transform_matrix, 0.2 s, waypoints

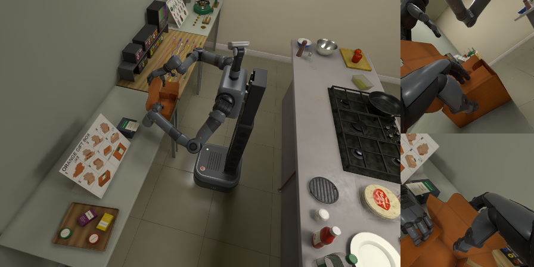R 570 39 1123, 14 4 -99, 95 28 14, 83, tips 17 -3 123, 28 96 125, 6 97 125, -17 97 121. L 527 123 935, 2 -54 -84, -4 84 -54, 56, tips 17 -10 123, 27 -83 124, 6 -83 125, -16 -83 121. Base. Camera 59 1212 2161, 8 -62 -78, -97 -22 7
right matrix: -0.286 0.949 0.136 0.570 0.958 0.283 0.042 0.039 0.001 0.142 -0.990 1.123; gripper: 0.083; thumb: 0.017 -0.003 0.123; index: 0.028 0.096 0.125; middle: 0.006 0.097 0.125; ring: -0.017 0.097 0.121
left matrix: -0.999 -0.036 0.024 0.527 -0.044 0.843 -0.537 0.123 -0.001 -0.537 -0.844 0.935; gripper: 0.056; thumb: 0.017 -0.010 0.123; index: 0.027 -0.083 0.124; middle: 0.006 -0.083 0.125; ring: -0.016 -0.083 0.121
base: 0.000 0.000 0.000

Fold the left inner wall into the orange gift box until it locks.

right matrix: -0.288 0.948 0.136 0.570 0.958 0.285 0.038 0.039 -0.002 0.141 -0.990 1.123; gripper: 0.084; thumb: 0.017 -0.003 0.124; index: 0.028 0.097 0.125; middle: 0.006 0.098 0.125; ring: -0.017 0.098 0.121
left matrix: -0.999 -0.031 0.014 0.528 -0.034 0.934 -0.354 0.119 -0.002 -0.355 -0.935 0.915; gripper: 0.044; thumb: 0.017 -0.017 0.123; index: 0.027 -0.076 0.125; middle: 0.006 -0.081 0.125; ring: -0.016 -0.075 0.121
base: 0.000 0.000 -0.001
